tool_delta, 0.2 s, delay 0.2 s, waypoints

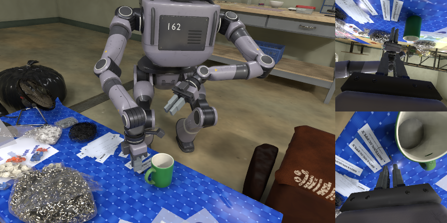R -73 588 627, 3 100 5, 46 3 -89, 14. L 39 428 766, -59 48 -65, 74 0 -67, 18. Camera 996, 3 49 87, 100 -7 0

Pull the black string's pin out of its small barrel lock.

R504501510500500500500 L499500499500500500500
